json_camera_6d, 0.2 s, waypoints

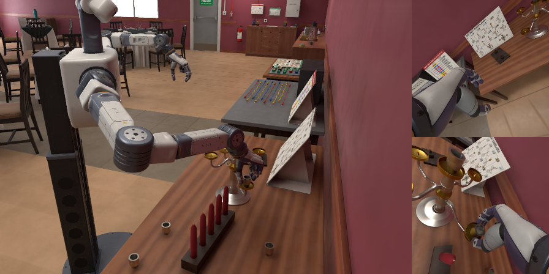R 149 151 1140, -2 92 39, 81 -22 54, 36, tips 14 21 124, 24 72 126, 6 72 125, -10 42 63, -22 40 58. L -140 -320 1714, -2 92 40, -97 -11 21, 55, tips 15 -12 125, 24 -82 125, 6 -82 126, -10 -40 66, -21 -39 59. Base. Camera 769, 2 -92 -40
{"right": {"position": [0.149, 0.151, 1.140], "rotation": [-0.579, -0.329, 0.746, 0.815, -0.216, 0.538], "gripper": 0.036, "thumb": [0.014, 0.021, 0.124], "index": [0.024, 0.072, 0.126], "middle": [0.006, 0.072, 0.125], "ring": [-0.010, 0.042, 0.063], "little": [-0.022, 0.040, 0.058]}, "left": {"position": [-0.140, -0.320, 1.714], "rotation": [-0.236, 0.387, -0.892, -0.972, -0.108, 0.210], "gripper": 0.055, "thumb": [0.015, -0.012, 0.125], "index": [0.024, -0.082, 0.125], "middle": [0.006, -0.082, 0.126], "ring": [-0.010, -0.040, 0.066], "little": [-0.021, -0.039, 0.059]}, "base": [0.000, 0.000, 0.000]}

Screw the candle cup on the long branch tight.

{"right": {"position": [0.150, 0.150, 1.139], "rotation": [-0.823, -0.241, 0.514, 0.568, -0.319, 0.759], "gripper": 0.036, "thumb": [0.015, 0.021, 0.124], "index": [0.024, 0.073, 0.125], "middle": [0.006, 0.072, 0.125], "ring": [-0.010, 0.041, 0.065], "little": [-0.022, 0.040, 0.058]}, "left": {"position": [-0.140, -0.319, 1.714], "rotation": [-0.236, 0.387, -0.891, -0.972, -0.108, 0.210], "gripper": 0.055, "thumb": [0.015, -0.012, 0.125], "index": [0.024, -0.082, 0.125], "middle": [0.006, -0.082, 0.126], "ring": [-0.010, -0.040, 0.066], "little": [-0.022, -0.039, 0.059]}, "base": [0.000, 0.000, 0.000]}
